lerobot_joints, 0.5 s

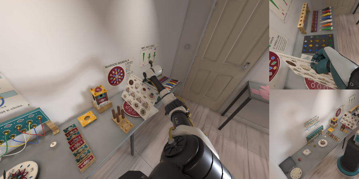R joints 31 57 73 41 -76 105, 524 -659 278, 71 29 -64, -10 -86 -50, 0, tips 18 45 122, 22 58 122, 5 57 119, -12 76 122, -28 78 109. Torso joints 417. Base. Head -45 35. Camera 56 -68 717, 58 -58 -58, -71 -71 0
{"j1.pos": 31.2, "j2.pos": 56.9, "j3.pos": 73.2, "j4.pos": 41.4, "j5.pos": -76.0, "j6.pos": 104.9, "grip.pos": 0, "thumb_x.pos": 17.6, "thumb_y.pos": 44.9, "thumb_z.pos": 122.3, "index_x.pos": 22.1, "index_y.pos": 57.7, "index_z.pos": 122.4, "middle_x.pos": 4.8, "middle_y.pos": 57.4, "middle_z.pos": 119.1, "ring_x.pos": -12.2, "ring_y.pos": 76.4, "ring_z.pos": 121.7, "little_x.pos": -27.6, "little_y.pos": 78.3, "little_z.pos": 108.9, "t1.pos": 417.5, "forward.pos": 0.0, "left.pos": 0.0, "turn_left.pos": 0.0, "pan.pos": -44.9, "tilt.pos": 35.0}

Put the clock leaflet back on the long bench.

{"j1.pos": 39.3, "j2.pos": 53.1, "j3.pos": 75.2, "j4.pos": 40.5, "j5.pos": -84.2, "j6.pos": 98.4, "grip.pos": 0, "thumb_x.pos": 15.9, "thumb_y.pos": 62.6, "thumb_z.pos": 114.2, "index_x.pos": 21.4, "index_y.pos": 50.0, "index_z.pos": 119.3, "middle_x.pos": 4.9, "middle_y.pos": 49.5, "middle_z.pos": 114.9, "ring_x.pos": -12.2, "ring_y.pos": 76.6, "ring_z.pos": 121.6, "little_x.pos": -27.6, "little_y.pos": 78.3, "little_z.pos": 108.8, "t1.pos": 417.5, "forward.pos": 0.0, "left.pos": 0.0, "turn_left.pos": 0.0, "pan.pos": -44.9, "tilt.pos": 35.0}
